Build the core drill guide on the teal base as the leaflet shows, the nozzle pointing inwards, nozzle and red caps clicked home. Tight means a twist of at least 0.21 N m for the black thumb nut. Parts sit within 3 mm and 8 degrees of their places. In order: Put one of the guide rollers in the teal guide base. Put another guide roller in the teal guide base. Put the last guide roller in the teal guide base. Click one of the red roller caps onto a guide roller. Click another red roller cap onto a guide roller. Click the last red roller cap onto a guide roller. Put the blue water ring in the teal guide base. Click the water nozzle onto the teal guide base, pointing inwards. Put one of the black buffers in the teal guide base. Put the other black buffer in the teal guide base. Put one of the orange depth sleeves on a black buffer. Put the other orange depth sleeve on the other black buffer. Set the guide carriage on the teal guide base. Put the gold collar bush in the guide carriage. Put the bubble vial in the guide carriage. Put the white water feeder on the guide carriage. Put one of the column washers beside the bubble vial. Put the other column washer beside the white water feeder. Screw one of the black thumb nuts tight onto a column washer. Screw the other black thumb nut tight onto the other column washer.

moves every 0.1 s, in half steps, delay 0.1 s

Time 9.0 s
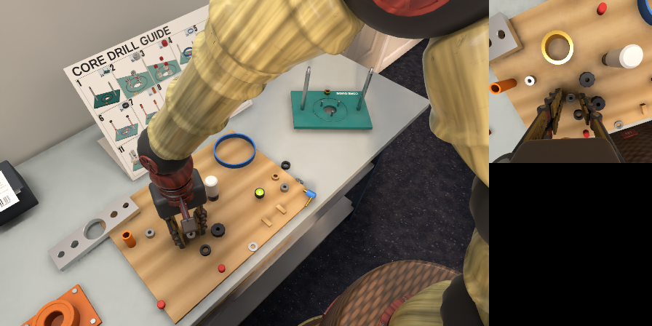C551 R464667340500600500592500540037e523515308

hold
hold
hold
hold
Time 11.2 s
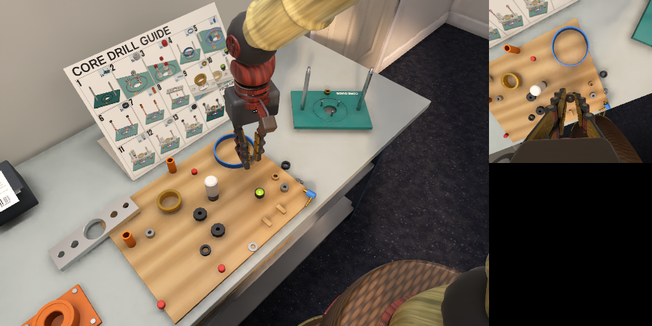C551 R502641378499600499594501535019e551506312

R587496582
R586496584501502499500
R586500581
R585502582
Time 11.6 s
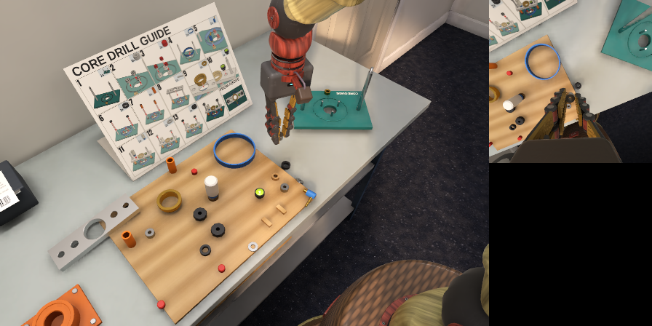C551 R519640395499600499594502533018e556507320

R586506581
R585508582
R584512580
R584516580503498497500
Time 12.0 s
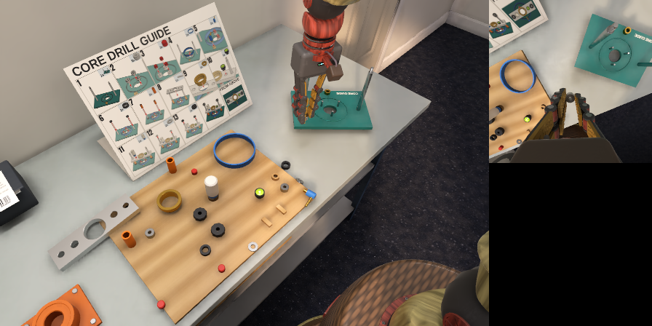C551 R536642412499600499594502533018e560512331

R583522578503496497500
R579530577
R567542566501502499500
R552550549501506499500
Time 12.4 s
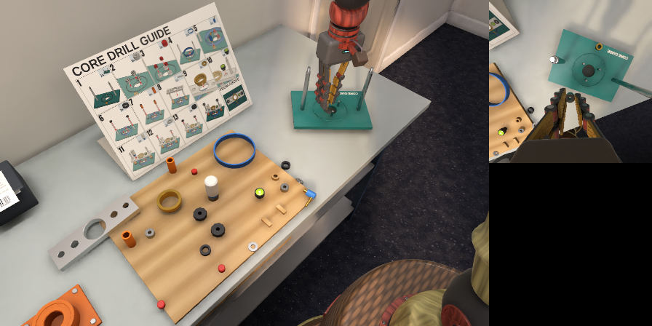C551 R554649430499600499594501534018e565519344

R530548526
R510538507
R499520499
R498508496
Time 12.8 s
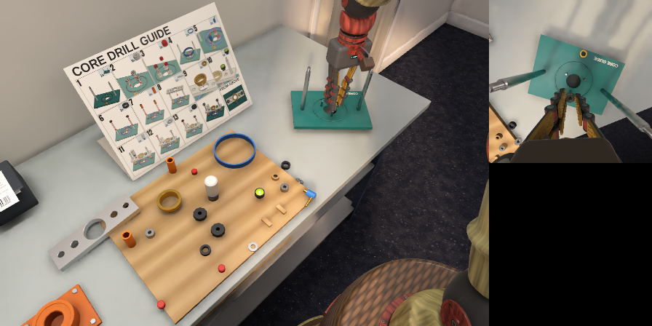C551 R557657433500600499595500532019e566524349

hold
R501498499
hold
hold
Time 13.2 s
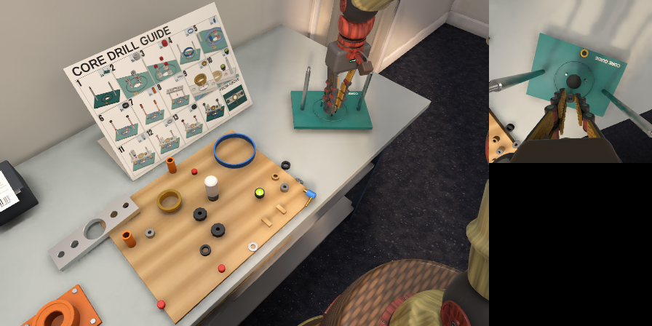C551 R557658433500600499595500532018e566524350

R498496496
R497496494
hold
hold
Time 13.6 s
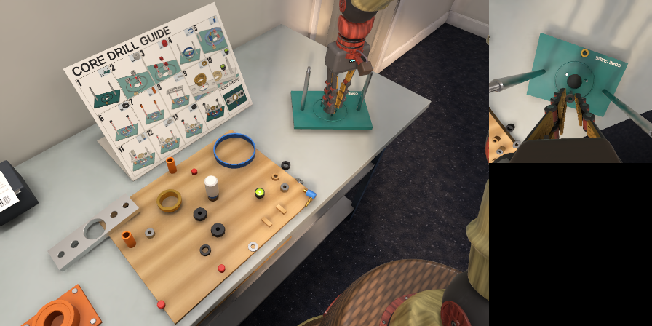C551 R557658433500600499595500532018e566524349

hold
R500502500
R500510500501502499500
R501514499
R501514499
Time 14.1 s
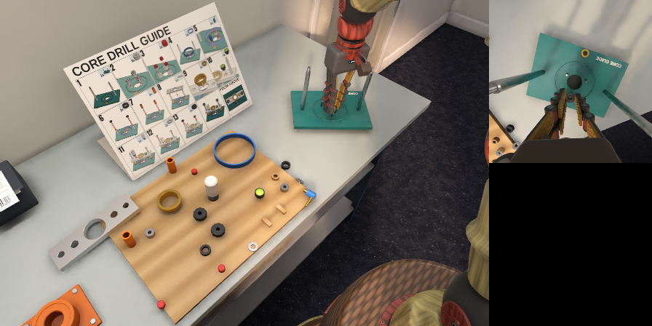C551 R557660433501600500595500531018e566525351

R501512499
R498516496
R498514496
R498510496501500501512
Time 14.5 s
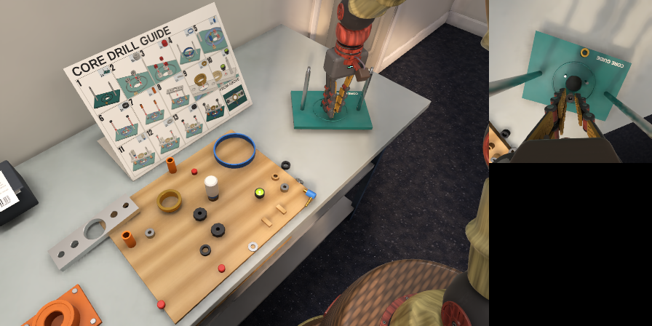C551 R557663434501600500595499531018e566526352

hold
R498500496
hold
hold
